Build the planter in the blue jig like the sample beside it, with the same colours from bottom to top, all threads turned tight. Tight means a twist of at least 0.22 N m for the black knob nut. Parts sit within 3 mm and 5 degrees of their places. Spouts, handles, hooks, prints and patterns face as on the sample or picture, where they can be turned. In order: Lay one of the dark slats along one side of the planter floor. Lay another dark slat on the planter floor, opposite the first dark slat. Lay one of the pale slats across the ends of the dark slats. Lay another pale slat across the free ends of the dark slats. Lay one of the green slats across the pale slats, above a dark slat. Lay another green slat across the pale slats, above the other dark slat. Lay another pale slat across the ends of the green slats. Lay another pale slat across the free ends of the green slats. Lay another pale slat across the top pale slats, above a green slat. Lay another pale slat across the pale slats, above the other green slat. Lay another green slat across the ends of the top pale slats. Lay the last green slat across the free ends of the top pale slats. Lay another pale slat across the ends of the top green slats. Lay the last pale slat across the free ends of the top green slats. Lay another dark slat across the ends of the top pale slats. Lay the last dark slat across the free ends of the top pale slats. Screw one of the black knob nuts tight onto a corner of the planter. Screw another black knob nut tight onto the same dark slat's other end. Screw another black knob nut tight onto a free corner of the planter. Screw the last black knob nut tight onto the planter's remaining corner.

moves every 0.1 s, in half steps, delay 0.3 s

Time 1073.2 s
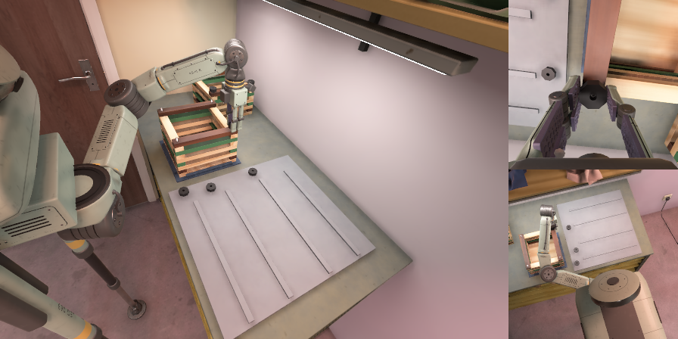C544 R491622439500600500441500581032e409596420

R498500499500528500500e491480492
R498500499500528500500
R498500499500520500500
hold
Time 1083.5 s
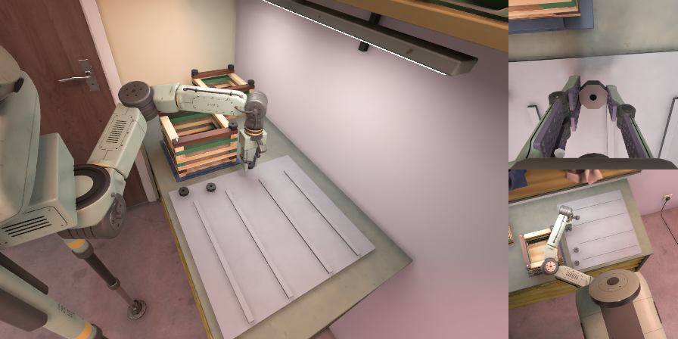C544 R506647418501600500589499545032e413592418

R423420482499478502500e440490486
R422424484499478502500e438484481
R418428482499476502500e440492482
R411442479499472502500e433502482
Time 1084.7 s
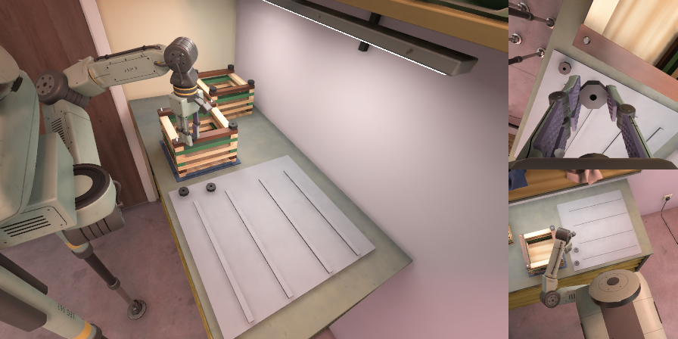C544 R457615406501600500553499585032e372586404

hold
R499500502500498500500
R495500504500496500500
R488500507500492500500
R484500509500488500500
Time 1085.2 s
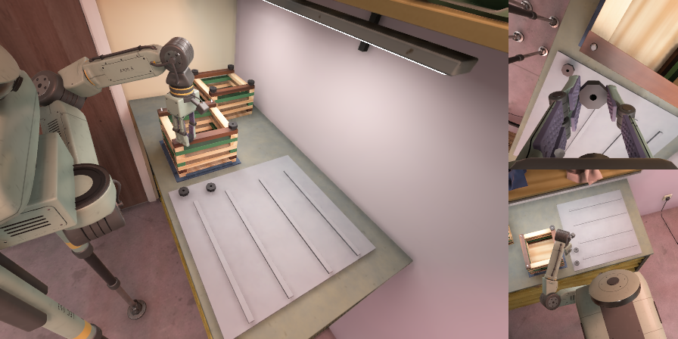C544 R456615406500600500552500586032e371586404

R481500511500486500500
R479500513500484500500
R478500514500482500500
R477500513500482500500
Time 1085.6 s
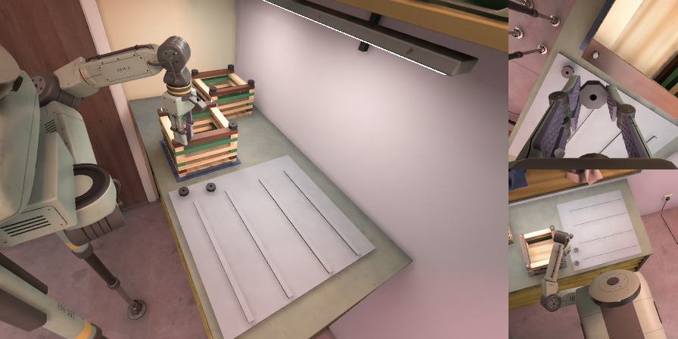C544 R453615408500600500545500589032e368587402

R477500513502482501500
R478500514502482501500e486512496
R481502511499484502500
R483504511499488502500
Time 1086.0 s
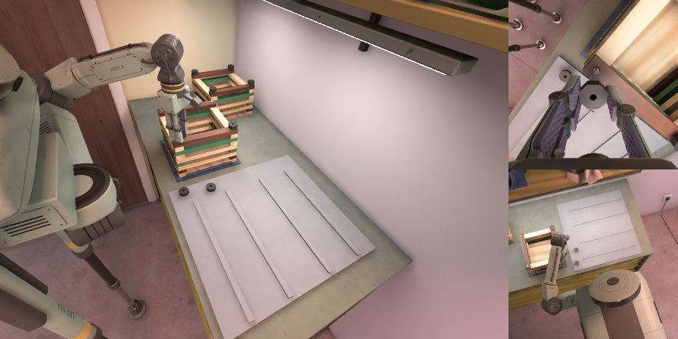C544 R448615411500600500533500595032e364587399

R491508506500494500500e489496491
R496514502e489494488
R500518500e491498492
R500516500
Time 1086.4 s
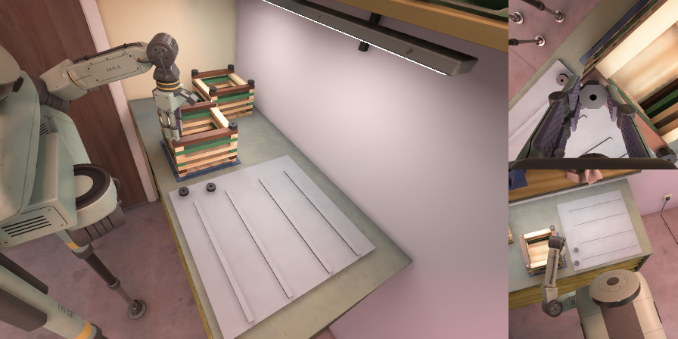C544 R445616413500600500524500597032e362588398

R500512500
R500510500
R500506500
hold
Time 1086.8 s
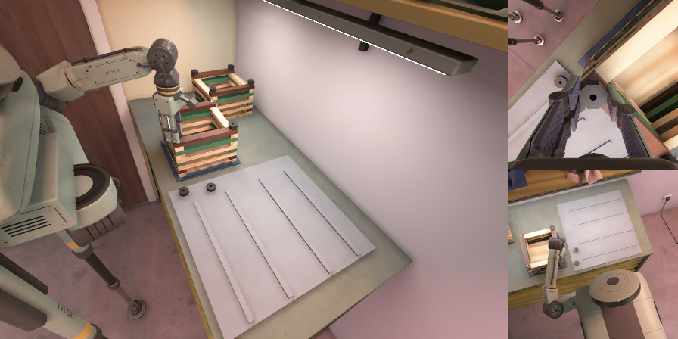C544 R444620413500600500524500597032e361589398

hold
R500504500500522500500e497494493
R500504500500550500500e499498497
R500504500500578500500e502516511
R500504500500598500500e503520514
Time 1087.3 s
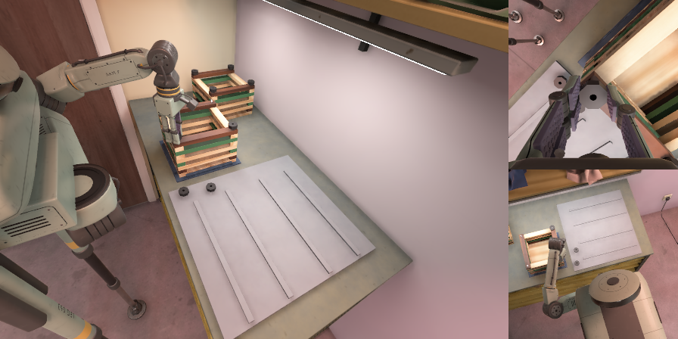C544 R444620413500600500530500595032e360588397

R500504500500606500500e499508504
R500504500500610500500e498500499
R500504500500608500500e500502500
R500504500500608500500e499504502
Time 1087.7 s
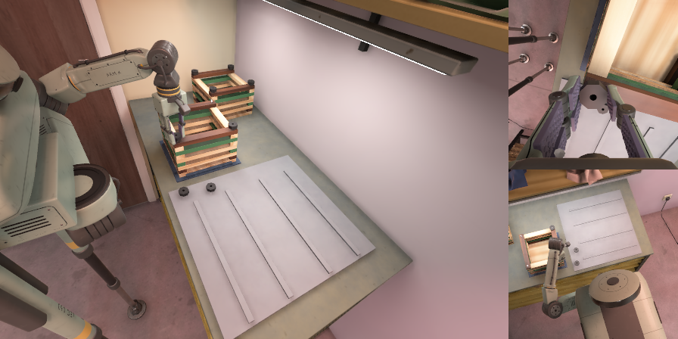C544 R445620413500600500582500558032e361590399

R500504500500608500500e498500499
R500504500500608500500e498500499
R500504500500608500500e499504502
R500504500500610500500e499506502
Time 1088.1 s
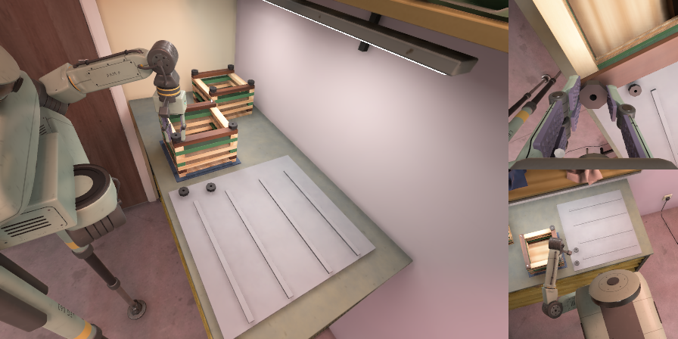C544 R445620414500600500598500482032e361590399

R500504500500608500500e498500499
R500504500500610500500e499498497
R500504500500608500500e497504501
R500504500500608500500e501506503
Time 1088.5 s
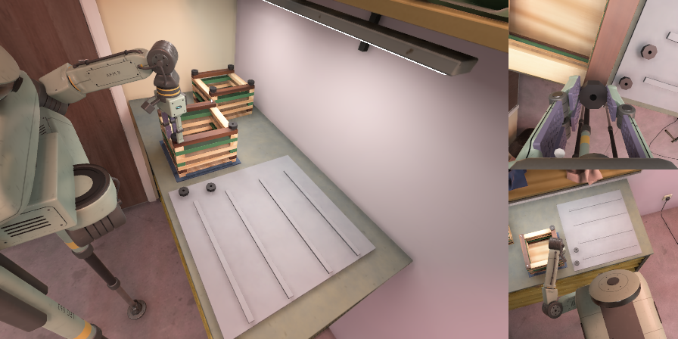C544 R445620413500600500556500417032e361590399

R500504500500608500500e500500500
R500504500500608500500e499498497
R500504500500608500500e500502500
R500504500500608500500e501504503
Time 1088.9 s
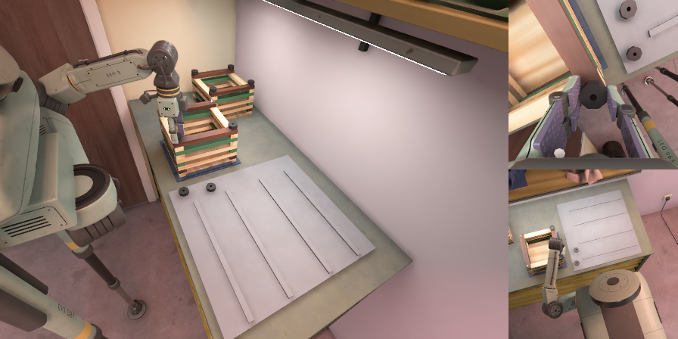C544 R445620413500600500481500402032e361590398

R500504500500608500500e500500500
R500504500500608500500e498500499
R500504500500610500500e502502501
R500504500500610500500e501504503
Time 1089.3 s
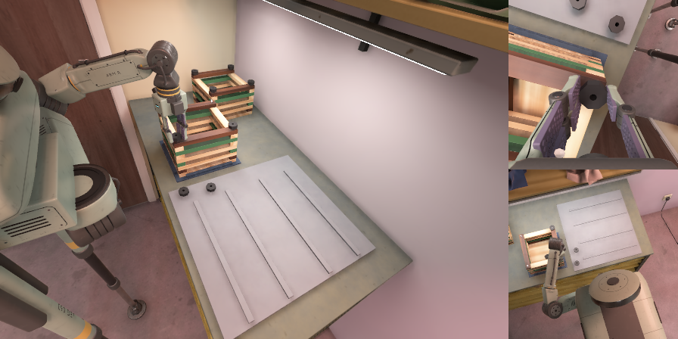C544 R445620413500600500417500444032e361590398

R500504500500608500500e500500500
R500504500500608500500e499498497
R500504500500610500500e503510507
R500504500500606500500e501508506
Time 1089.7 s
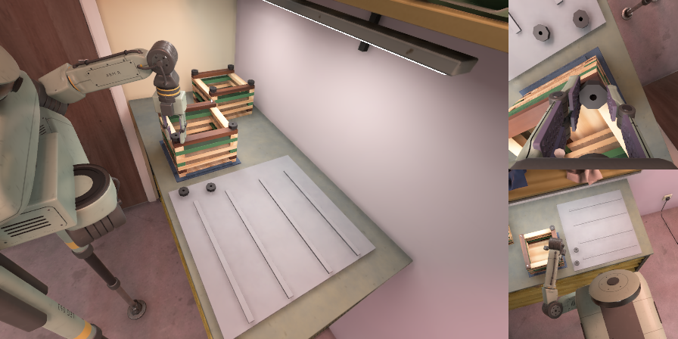C544 R445620413500600500402500519032e361590398

R500504500500586500500e503510507
R500504500500566500511
R500504500500544500500e506524516
R500502500500522500500
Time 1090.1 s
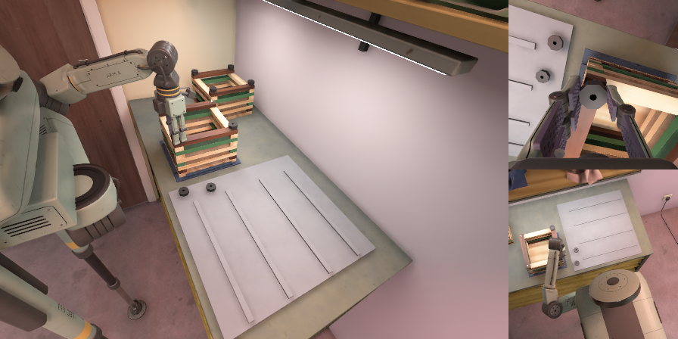C544 R444620413500600500440500580032e361591399

hold
hold
hold
R500500500500476500500
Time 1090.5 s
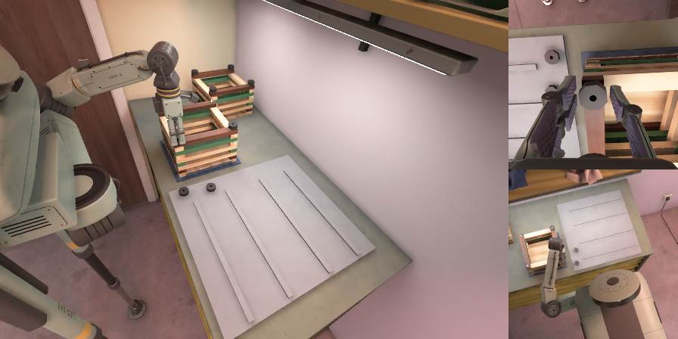C544 R444621413500600500458500591043e362595401

R500500500500448500500e491468477
R500500500500422500500
R500500500500404500500e493472478
R500500500500394500500e497492493
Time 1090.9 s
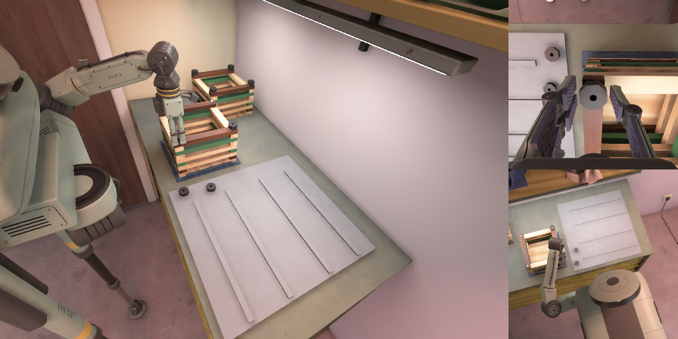C544 R445621413500600500442500581043e361592399

R500500500500392500500e498500499
R500500500500394500500e500500500
R500500500500392500500e500500500
R500500500500394500500e500500500
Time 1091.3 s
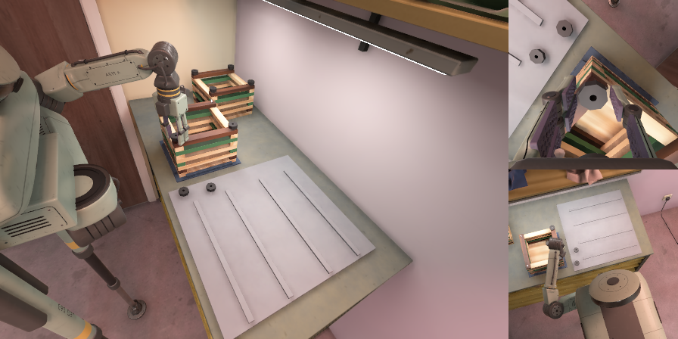C544 R445621413500600500402500520043e360588397

R500500500500392500500e500500500
R500500500500392500500e502500501
R500498500500392500500e500500500
R500500500500392500500e502500501
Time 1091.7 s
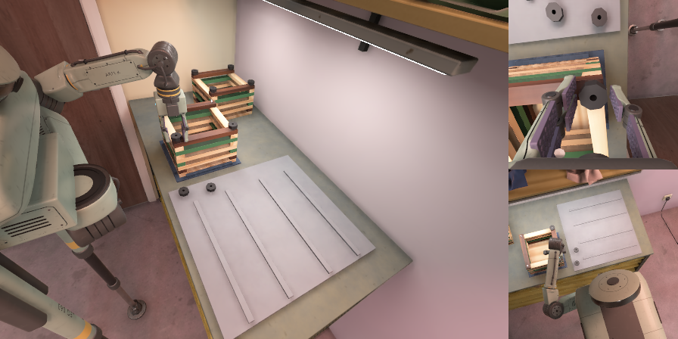C544 R445621413500600500417500445043e360588397

R498500499500394500500e500500500
R498500499500394500500e502500501
R500500500500394500500e502500501
R500500500500394500500e502500501
